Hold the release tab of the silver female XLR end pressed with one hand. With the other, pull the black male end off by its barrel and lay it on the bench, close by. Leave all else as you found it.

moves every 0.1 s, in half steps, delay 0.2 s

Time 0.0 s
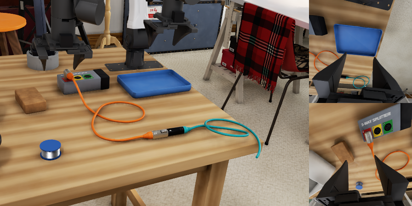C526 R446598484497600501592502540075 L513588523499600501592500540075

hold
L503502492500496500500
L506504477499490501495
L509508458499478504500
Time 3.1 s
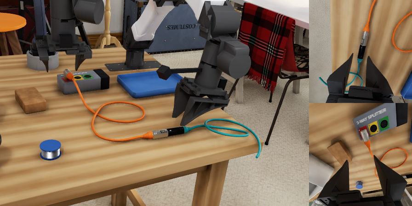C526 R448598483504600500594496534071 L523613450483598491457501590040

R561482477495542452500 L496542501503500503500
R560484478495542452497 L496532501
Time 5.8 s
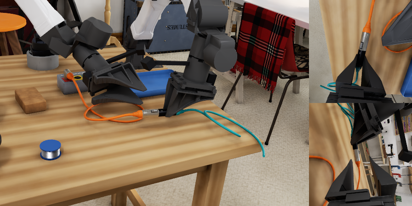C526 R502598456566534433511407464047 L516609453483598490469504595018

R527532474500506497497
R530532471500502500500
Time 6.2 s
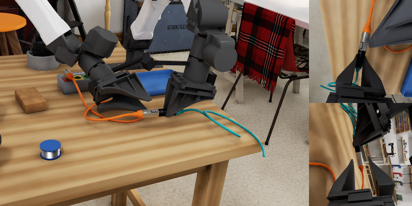C526 R506603453564534431510407463041 L516609453483598490469504595018

R517520480
hold
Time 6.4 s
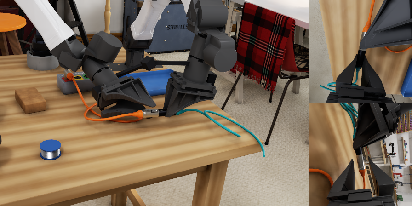C526 R509605451564534431510407464041 L516609453483598490469504595018

R504516496
hold
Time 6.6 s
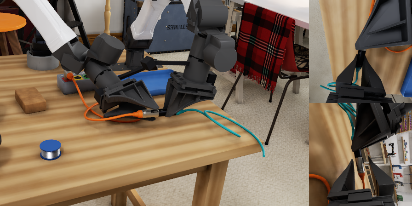C526 R510605449564534431510407464041 L516609453483598490469504595018

R501514496501500504475
hold
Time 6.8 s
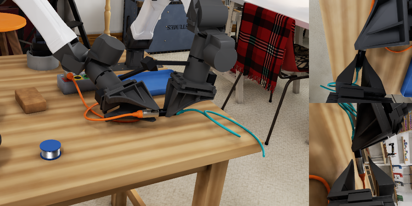C526 R510606449564534431510407464041 L516609453483598490469504595018

R501514499
R503512497500498503493
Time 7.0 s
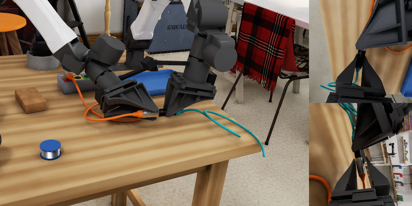C526 R510606449564534431510408463021 L516609453483598490469505595018

R501512496
hold
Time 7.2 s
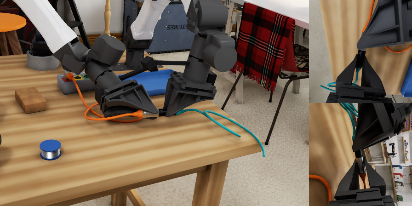C526 R510606449564534431510408463020 L516609452483598490469505595018

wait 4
R492506483500506503500 L513490502497498494500
R481504469497512506500 L532496508502496487500
R464510451496520510500 L549498511505494482500
R446520433494528517500 L572496517506490475500
R431528414491536523500 L593496521508488468500
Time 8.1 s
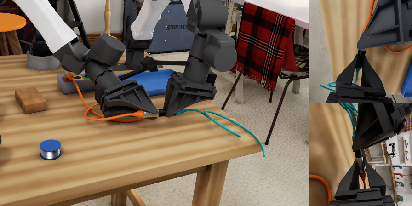C526 R510606449564535431510408463019 L517609453484598490469505595018

R417536400491542528500 L611498526509486461500
R403542388490548532500 L624500530511484456500
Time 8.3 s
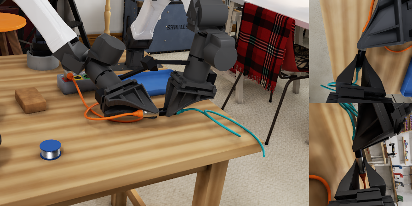C526 R510605448564534431510408463019 L517609453485598490468505595018

R394548380488550537500 L637500535513482454500
R389554374488554539500 L644502539513480451500
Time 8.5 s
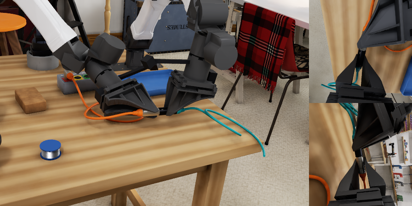C526 R509605448563534430510407463019 L518608453486598490468505595018

R384556372488554539500 L642502543515480452500
R418538415
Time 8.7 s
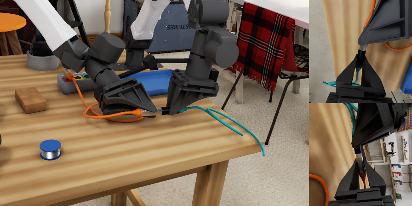C526 R507605445558535427511407464019 L523608453493599491467506594018

hold
L503490497
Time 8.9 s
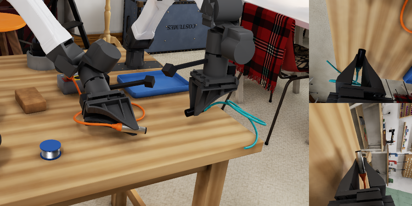C526 R499610434544538419515408464019 L534609457503600495461506592018

L500490494499502496500
R501498510499500501500 L496492493497502497500
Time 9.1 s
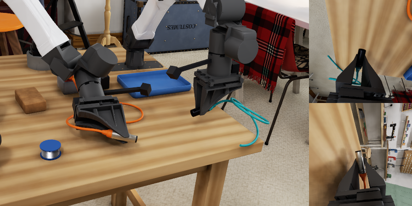C526 R494612430537539416517408465019 L538609459508600497460506592018

R504496510500498500500 L492494491497502500500
R503496506
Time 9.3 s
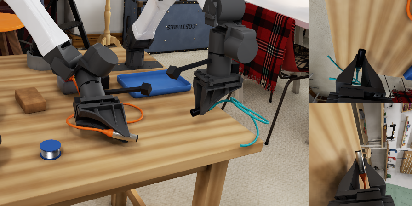C526 R495612431538539416517408465019 L537609458508600497460506592018

hold
hold
